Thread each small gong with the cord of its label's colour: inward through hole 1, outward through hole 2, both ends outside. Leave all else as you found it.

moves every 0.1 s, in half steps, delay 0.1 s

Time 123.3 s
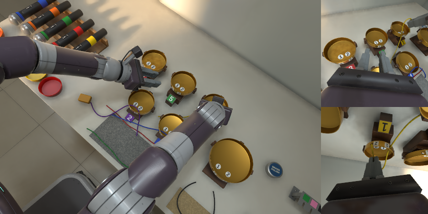C565 R565655320544578545413524543003e492590247 L512652346580556520524501403030e423575301

R497522497
R496518495
R498514492
R498508492
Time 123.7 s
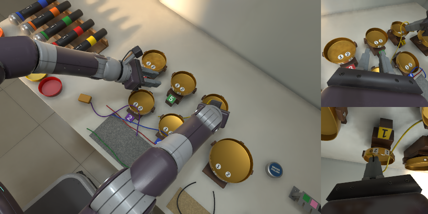C565 R565660319544577545413524543003e492592247 L512652346580556520524501403030e423575301

hold
R497500497
R496500501
R497500505
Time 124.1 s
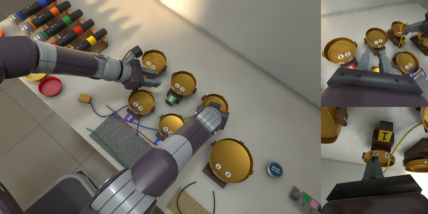C565 R565661319545577545413524543003e492592247 L512652346580556520524501403030e423575301

R498498513
R497496520
R497496524
R497496526
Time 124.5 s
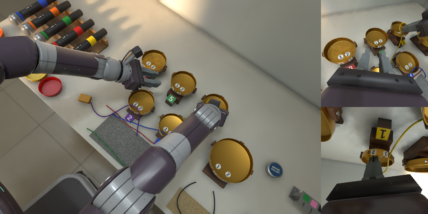C565 R565662322544578545413524543003e492597248 L512652346580556520524501403030e423575301

R498496521
R496494514
R493494506e497560503 Le502502501
Re498546499
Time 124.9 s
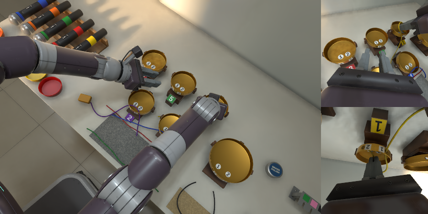C565 R565661327544578545413524543003e491612251 L512652346580556520524501403030e423574301

R495496497
hold
hold
hold
